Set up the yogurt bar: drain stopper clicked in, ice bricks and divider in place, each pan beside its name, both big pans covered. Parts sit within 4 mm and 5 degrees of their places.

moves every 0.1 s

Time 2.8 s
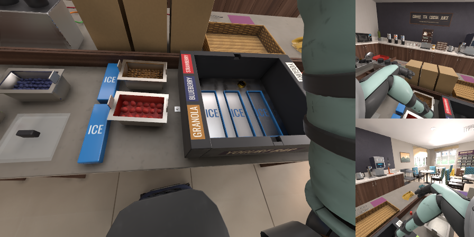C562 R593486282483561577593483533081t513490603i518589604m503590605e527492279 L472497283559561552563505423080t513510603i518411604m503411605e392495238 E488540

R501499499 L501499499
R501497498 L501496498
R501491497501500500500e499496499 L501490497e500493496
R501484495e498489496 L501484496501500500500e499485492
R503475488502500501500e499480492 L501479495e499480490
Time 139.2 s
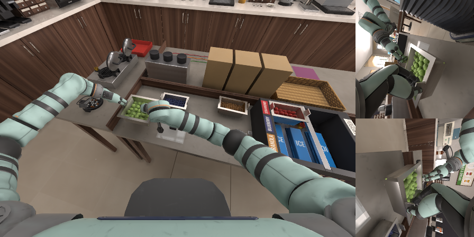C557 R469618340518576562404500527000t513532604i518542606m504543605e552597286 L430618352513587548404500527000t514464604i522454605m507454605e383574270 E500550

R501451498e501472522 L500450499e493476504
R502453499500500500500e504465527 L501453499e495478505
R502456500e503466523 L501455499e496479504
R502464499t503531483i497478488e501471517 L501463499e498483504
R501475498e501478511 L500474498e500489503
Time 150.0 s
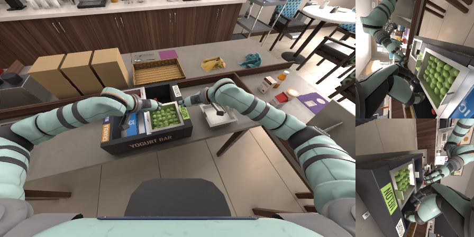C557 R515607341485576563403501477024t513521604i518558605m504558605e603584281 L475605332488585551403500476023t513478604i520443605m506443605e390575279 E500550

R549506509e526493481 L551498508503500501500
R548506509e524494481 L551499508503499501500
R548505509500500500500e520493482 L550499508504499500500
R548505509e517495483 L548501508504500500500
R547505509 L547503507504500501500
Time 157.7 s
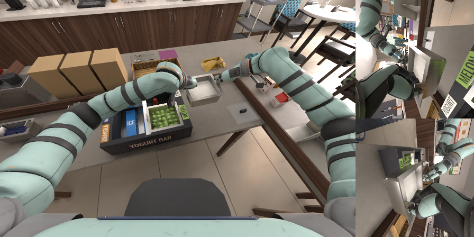C557 R548592363484577562403500475000t513534604i518544606m502544605e611569280 L508592352484577562403501475000t513466603i519456605m505456605e425576299 E500550

R452497511 L452498511
R452499511 L452499512500500500500
R453501511500501500500 L452501512
R453503511 L452503511
R453505510e463499519 L453505511
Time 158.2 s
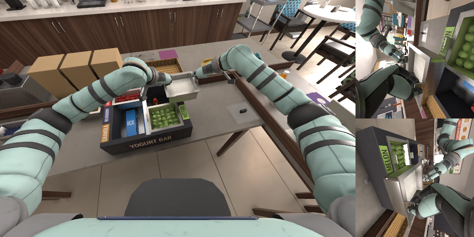C557 R522593370484577562403500475000t513534604i518544606m502545605e594570293 L482593360485577562403501476000t513466603i519456605m505455605e405574291 E500550

R454507510e462500517 L454507511
R455508510501501500500e459501515 L455508511
R457509510 L457510510500500500500
R461509509 L460508509
R471507506 L471506506
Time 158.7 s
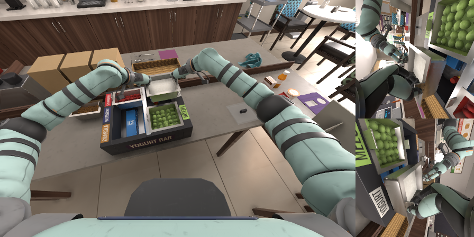C557 R498599377485577562403500476000t513534604i518544606m502545605e573570300 L458599367486577562403501476000t513466603i519456605m505456605e393573282 E500550

R483503503 L482503503501500501500
R494500500 L493499501
R500498498
L502497498
hold
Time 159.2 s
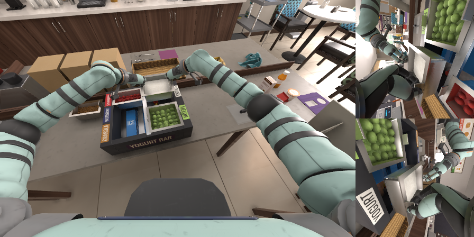C557 R493601378485577562403500476000t513534604i518544606m502544605e567570301 L453601368485576563403501476000t513466603i519456605m505456605e391572281 E500550

hold
R502498498 L501498498
R502500498 L502500498
R503502497 L502502497500500499500
R503505497t504531482i497476487m502491495 L503505497
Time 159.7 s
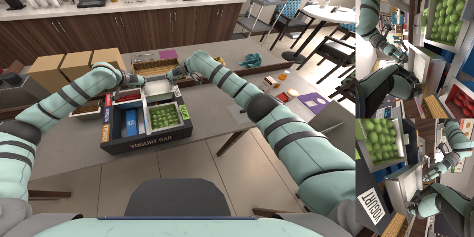C557 R494602378485577562403500476000t513534604i518544606m502545605e568571301 L454602368486577563403501476000t513466603i519456605m505456605e391573280 E500550

R503513498500500499500 L502514498
R502522498 L501522498
R501526498 L501526498
R501526498 L501525498
R502519498 L501520498
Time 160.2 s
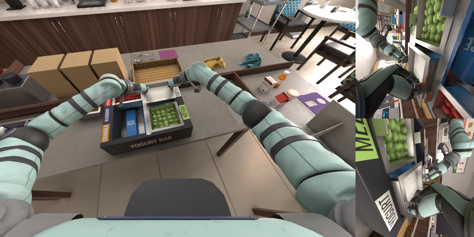C557 R494613378485577562403501476000t513534604i518544606m503545605e565577299 L454613368486577563403502476000t513466603i519456605m505456605e393580279 E500550

R501513497 L501513498
R501507498 L501507497
R501503498 L501503497
hold
hold
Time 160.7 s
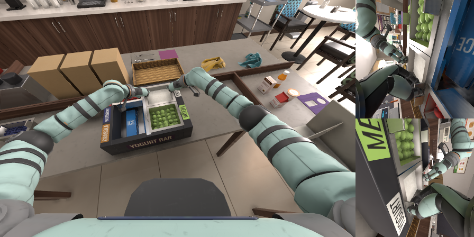C557 R494620378485577562403501476000t513534604i518544606m503545605e564579298 L454620368486577563403502476000t513466603i519456605m505456605e394582278 E500550

hold
R501499499t502524488i498481491m501493496 L500499500t503478489i497512494m499512493
Rt501508497i499493498m500497499 Lt501492497i499504498m500504498
Rt500499500i500501500m500501500 Lt500501500i501500500m501500500
Rt500499500i500501500m500501500 L501498499t501501500i501499500m501499500
